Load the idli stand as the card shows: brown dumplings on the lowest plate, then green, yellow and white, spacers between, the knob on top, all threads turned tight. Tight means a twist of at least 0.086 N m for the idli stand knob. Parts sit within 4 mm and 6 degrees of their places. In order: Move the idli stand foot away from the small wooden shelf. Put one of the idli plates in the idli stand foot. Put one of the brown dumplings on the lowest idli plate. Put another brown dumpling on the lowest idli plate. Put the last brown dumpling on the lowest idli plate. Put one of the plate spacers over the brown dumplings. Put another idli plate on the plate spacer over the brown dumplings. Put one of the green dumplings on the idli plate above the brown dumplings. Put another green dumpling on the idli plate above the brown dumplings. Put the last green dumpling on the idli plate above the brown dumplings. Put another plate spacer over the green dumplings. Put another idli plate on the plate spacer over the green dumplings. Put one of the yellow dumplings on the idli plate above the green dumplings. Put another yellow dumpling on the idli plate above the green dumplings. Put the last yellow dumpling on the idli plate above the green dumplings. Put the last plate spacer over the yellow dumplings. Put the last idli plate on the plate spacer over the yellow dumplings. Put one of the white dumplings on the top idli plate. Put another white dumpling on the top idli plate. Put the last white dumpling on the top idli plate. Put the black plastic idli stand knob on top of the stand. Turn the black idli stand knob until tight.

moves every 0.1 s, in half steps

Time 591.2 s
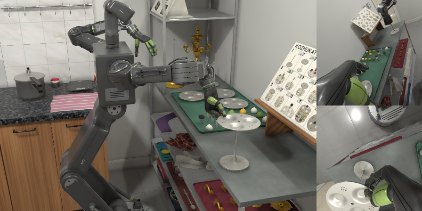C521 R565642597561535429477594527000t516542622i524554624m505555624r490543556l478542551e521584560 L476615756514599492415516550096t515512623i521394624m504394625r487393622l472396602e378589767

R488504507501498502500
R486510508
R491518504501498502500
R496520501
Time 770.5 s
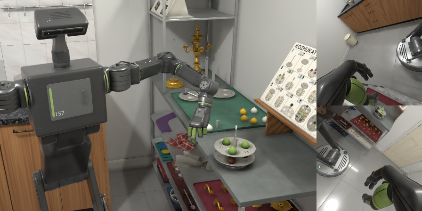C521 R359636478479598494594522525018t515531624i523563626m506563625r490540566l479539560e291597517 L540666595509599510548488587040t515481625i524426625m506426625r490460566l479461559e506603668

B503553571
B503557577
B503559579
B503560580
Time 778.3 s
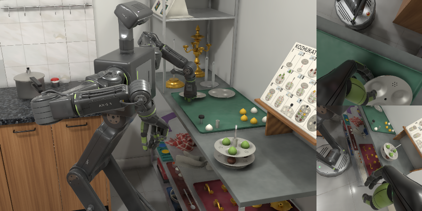C521 R489636520487597482558522578018t515531624i523563626m506563625r490540566l479539560e411597508 L544681765523555580516417553026t515474624i524432626m506432625r490460566l479461560e480595760

L503492503523500493500
L503496507509500496500
L502498506
hold
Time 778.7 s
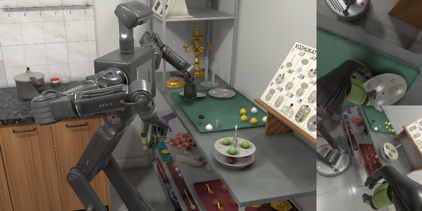C521 R489636520487597482558522578018t515531624i523563626m506563625r490540566l479539560e411597508 L544680766525545586513411544026t515474624i524432626m506432625r490460566l479461560e482595760

hold
L502502506485500506500t500495500i500506500m500506500e489500500
L504504509471500509500m500502500
L504506511467500509500i500506500m500499500
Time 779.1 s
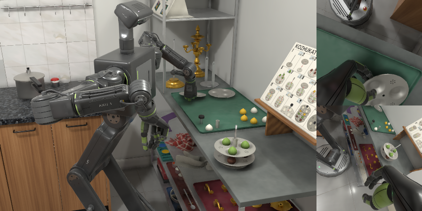C521 R489636520487597482558522578018t515531624i523563626m506563625r490540566l479539560e411597508 L545681767523552582515415550022t515472624i524435626m506435626r490460566l479461560e480595760

L504508509469500508500i500501500m500501500
L504504505481500505500t500495499i499504499m500505499r500500499l500500499
Lt501485495i499508497m500510497r500500497l501500497
Lt502477491i498513495m499513495
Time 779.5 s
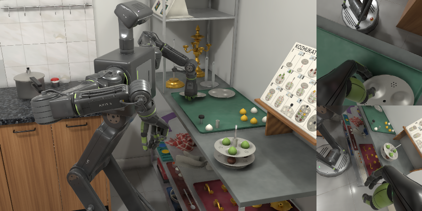C521 R489636520487597482558522578018t515531624i523563626m506563625r490540566l479539560e411597508 L545683768520567571519426564010t515464623i523440625m506439625r490460565l479461559e480595760

Lt502485494i499508497m499508497r500500497l501499497
Lt502488494i499507497m500506497r500500497l501500497
Lt502487494i499508497m500507497
Lt502484493i498510497m500509496r500500497l500500498
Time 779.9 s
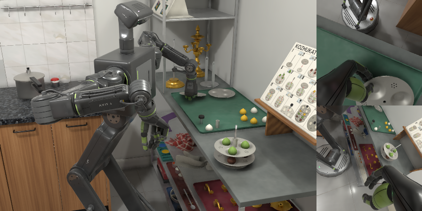C521 R489636520487597482558522578018t515531624i523563626m506563625r490540566l479539560e411597508 L545683768520567572519426564000t516456620i523444623m506443623r491460561l480461555e480595760

Li498511496m499510496r499500497l500500498
L498494494507500497500t502483493l500500498
L498490488518500495500i498512496m499511496r500499497l500499498e494502500
L495484481526500494500t503482492r500499498
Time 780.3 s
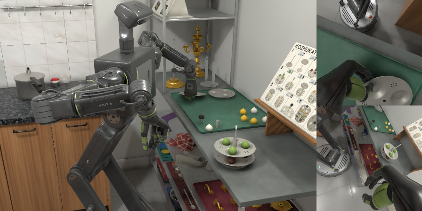C521 R489636520487597482558522578018t515531624i523563626m506563625r490540566l479539560e411597508 L545682767522562575518422560000t515457621i523445624m505444623r490460558l479460553e480595760

L493478477529500493500t503480491m500511495l500499499
L492468475531500492500t503478490i498512495r500499499l500499499
L495464476531500490500
L497468482527500492500
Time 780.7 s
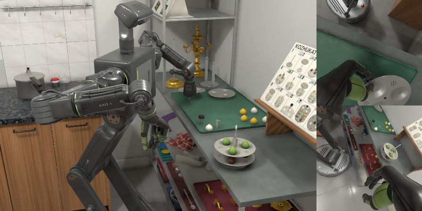C521 R489636520487597482558522578018t515531624i523563626m506563625r490540566l479539560e411597508 L543675763525543587512410542000t516457622i524446624m506445624r490459557l478459551e481594760

L497476486521500494500t503478489m500512494r499499499l500499499
L499486492512500498500
L501494497
hold
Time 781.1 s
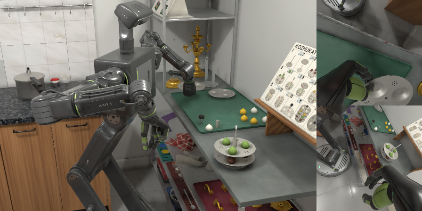C521 R489636520487597482558522578018t515531624i523563626m506563625r490540566l479539560e411597508 L543672761526535590510406533000t516457622i524446624m507445624r490458556l478458551e483594760

L500498500
L502496499
L513484499502506499500
L526466501502512499500e489500500
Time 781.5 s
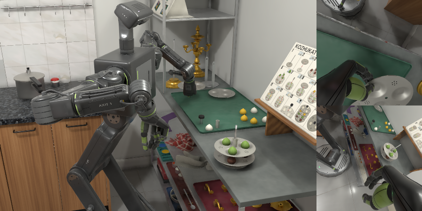C521 R489636520487597482558522578018t515531624i523563626m506563625r490540566l479539560e411597508 L544671761528534590510406533000t516457622i524446624m507444624r490458556l478458551e483593760

L540444499500522500500e484498498
L555426498500530500500e481498496
L561418496500534500500e484496498
L559414492500536500500e489498498
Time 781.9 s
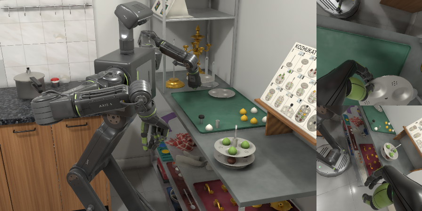C521 R489637520487597482558522578018t515531624i523563626m506563625r490540566l479539560e411597508 L555657761545535582517406531000t516457622i524446624m507445624r490458556l478458551e479593759

L554412490502538499500e489494498
L551416487502540499500e489496498
L544418485502538499500e493502498
L536420482500538500500
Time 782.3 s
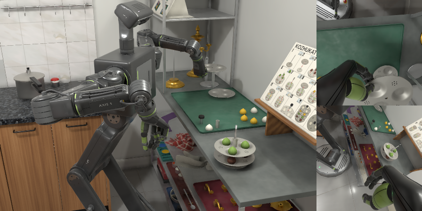C521 R489636520487597482558522578018t515531624i523563626m506563625r490540566l479539560e411597508 L567638758566535567525406525000t516457622i524446624m507445624r490458556l478458551e477593759

L528426478500538500500
L524428474502540499500
L517426466502538499500e498506501
L509424458500536500500e507510502
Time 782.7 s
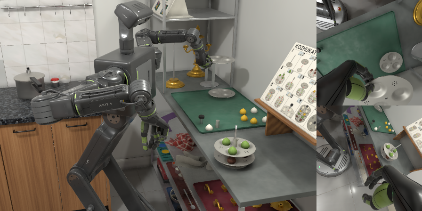C521 R489636520487597482558522578018t515531624i523563626m506563625r490540566l479539560e411597508 L571625752580536548531407518000t516457622i524446624m507445624r490458556l478458551e475593759

L499422447500536500500t504477488r500499500
L489422438500538500500
L473428431501538497500
L462436425501538497500
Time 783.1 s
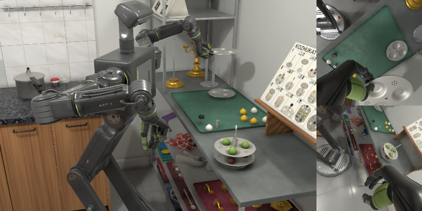C521 R489636520487597482558522578018t515531624i523563626m506563625r490540566l479539560e411597508 L569607738591536521535407508000t517457622i524446624m507445624r490457556l478458551e476594759

L454448426500534500500e505512502
L451458429500530500500
L462472446500522500500
L473484463500514500500
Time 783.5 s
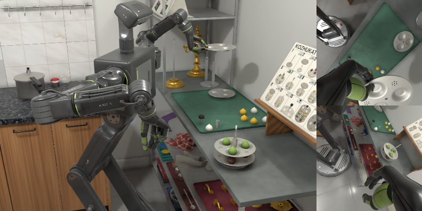C521 R489636520487597482558522578018t515531624i523563626m506563625r490540566l479539560e411597508 L560598724593536502536407500000t517457622i524446624m507445624r490457556l478458551e477596760

L486492482
hold
hold
hold
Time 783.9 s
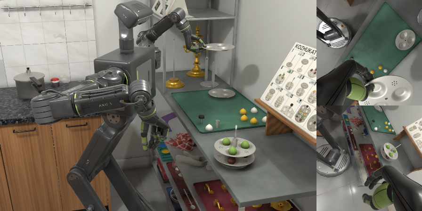C521 R489636520487597482558522578018t515531624i523563626m506563625r490540566l479539560e411597508 L557597720593536499536407499000t517457622i524446624m507445624r490457556l478458551e478596760

L502500499499502498500
B500500499
B496498489
B491496473
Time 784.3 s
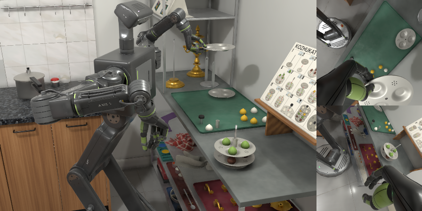C521 R488636520487597482559522578018t515531624i523563626m506563625r490540566l479539560e409597509 L558597719593536497536407499000t517457622i524446624m507445624r490457556l478458551e478596759

B487495461
L493494498 B487495462
B491496474
B496499488
